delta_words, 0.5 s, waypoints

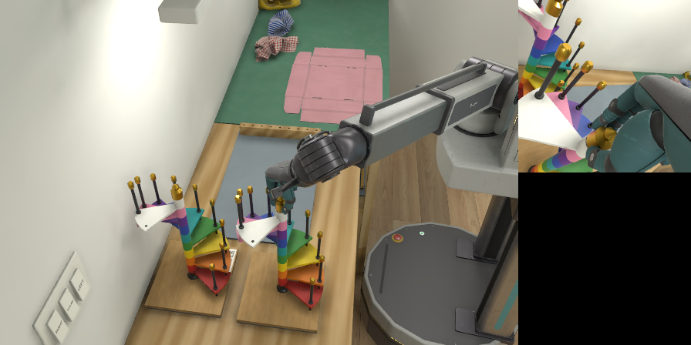R 14 817 805, -1 100 0, -52 0 85, 18, tips 16 29 122, 24 62 123, 6 63 123, -7 29 64, -17 31 57. Base. Camera 1966, -3 67 74, 100 4 0

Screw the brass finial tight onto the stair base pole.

R up 1 ccw 10 open 2t500498500i500501500m500501500r500500501l501500501 B500500500
